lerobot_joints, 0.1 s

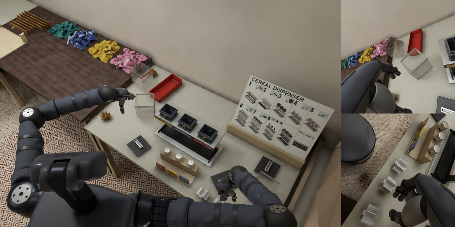R joints 21 107 -58 121 92 -42 -41, 275 -471 153, -22 -41 -89, 48 74 -46, 25, tips 15 27 124, 23 67 125, 6 67 125, -10 40 66, -22 39 59. L joints 95 25 -95 86 61 -70 66, 651 69 308, 0 0 -100, -100 3 0, 77, tips 15 -1 124, 24 -92 126, 6 -93 126, -10 -40 66, -22 -39 59. Torso joints 733. Base. Camera -196 -320 1337, 61 11 -78, 12 -99 -5
{"right_j1.pos": 20.6, "right_j2.pos": 107.1, "right_j3.pos": -58.1, "right_j4.pos": 121.0, "right_j5.pos": 91.9, "right_j6.pos": -42.3, "right_j7.pos": -41.2, "right_grip.pos": 26, "right_thumb_x.pos": 14.9, "right_thumb_y.pos": 26.9, "right_thumb_z.pos": 124.1, "right_index_x.pos": 23.3, "right_index_y.pos": 66.7, "right_index_z.pos": 124.8, "right_middle_x.pos": 6.4, "right_middle_y.pos": 66.8, "right_middle_z.pos": 125.0, "right_ring_x.pos": -10.0, "right_ring_y.pos": 40.2, "right_ring_z.pos": 66.0, "right_little_x.pos": -21.8, "right_little_y.pos": 39.3, "right_little_z.pos": 59.2, "left_j1.pos": 94.6, "left_j2.pos": 25.1, "left_j3.pos": -95.0, "left_j4.pos": 85.9, "left_j5.pos": 60.8, "left_j6.pos": -69.5, "left_j7.pos": 65.5, "left_grip.pos": 80, "left_thumb_x.pos": 14.9, "left_thumb_y.pos": -1.0, "left_thumb_z.pos": 124.5, "left_index_x.pos": 23.7, "left_index_y.pos": -92.2, "left_index_z.pos": 125.6, "left_middle_x.pos": 6.4, "left_middle_y.pos": -92.9, "left_middle_z.pos": 125.5, "left_ring_x.pos": -9.7, "left_ring_y.pos": -40.1, "left_ring_z.pos": 65.7, "left_little_x.pos": -21.5, "left_little_y.pos": -39.3, "left_little_z.pos": 59.4, "t1.pos": 733.0, "forward.pos": 0.0, "left.pos": 0.0, "turn_left.pos": 0.0}

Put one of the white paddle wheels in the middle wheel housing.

{"right_j1.pos": 18.3, "right_j2.pos": 106.2, "right_j3.pos": -63.5, "right_j4.pos": 116.5, "right_j5.pos": 93.0, "right_j6.pos": -38.2, "right_j7.pos": -51.5, "right_grip.pos": 26, "right_thumb_x.pos": 15.0, "right_thumb_y.pos": 26.7, "right_thumb_z.pos": 124.1, "right_index_x.pos": 23.3, "right_index_y.pos": 66.9, "right_index_z.pos": 124.8, "right_middle_x.pos": 6.4, "right_middle_y.pos": 67.3, "right_middle_z.pos": 125.3, "right_ring_x.pos": -10.0, "right_ring_y.pos": 40.2, "right_ring_z.pos": 66.1, "right_little_x.pos": -21.6, "right_little_y.pos": 39.3, "right_little_z.pos": 59.3, "left_j1.pos": 94.6, "left_j2.pos": 25.0, "left_j3.pos": -95.0, "left_j4.pos": 85.9, "left_j5.pos": 60.8, "left_j6.pos": -69.5, "left_j7.pos": 65.5, "left_grip.pos": 80, "left_thumb_x.pos": 14.9, "left_thumb_y.pos": -1.1, "left_thumb_z.pos": 124.5, "left_index_x.pos": 23.8, "left_index_y.pos": -92.0, "left_index_z.pos": 125.6, "left_middle_x.pos": 6.4, "left_middle_y.pos": -92.7, "left_middle_z.pos": 125.5, "left_ring_x.pos": -9.8, "left_ring_y.pos": -40.7, "left_ring_z.pos": 64.9, "left_little_x.pos": -21.3, "left_little_y.pos": -39.2, "left_little_z.pos": 58.8, "t1.pos": 733.0, "forward.pos": 0.0, "left.pos": 0.0, "turn_left.pos": 0.0}
